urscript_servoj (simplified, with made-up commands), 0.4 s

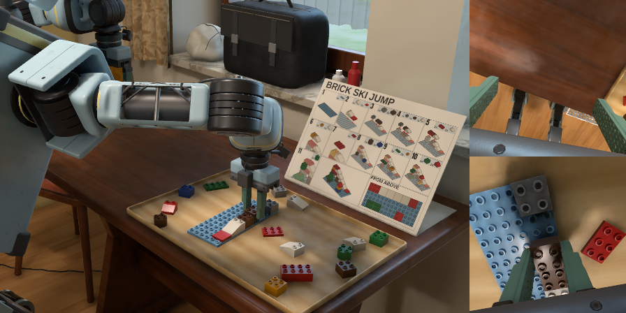R joints -38 108 42 108 88 -63 38, 437 -437 36, 0 -1 -100, -7 -100 1, 30. L joints 129 19 -85 106 102 -96 87, 431 31 245, 0 0 -100, 0 -100 0, 110. Torso joints 380. Base. Camera -591 -1144 711, 74 55 -39, 60 -80 2
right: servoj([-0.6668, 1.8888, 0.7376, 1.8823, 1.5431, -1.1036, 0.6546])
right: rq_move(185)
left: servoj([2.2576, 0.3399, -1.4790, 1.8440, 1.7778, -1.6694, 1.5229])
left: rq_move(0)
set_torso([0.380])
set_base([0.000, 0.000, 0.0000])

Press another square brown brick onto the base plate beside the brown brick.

right: servoj([-0.6871, 1.8968, 0.7290, 1.8736, 1.5356, -1.0746, 0.6574])
right: rq_move(255)
left: servoj([2.2570, 0.3384, -1.4796, 1.8407, 1.7774, -1.6695, 1.5209])
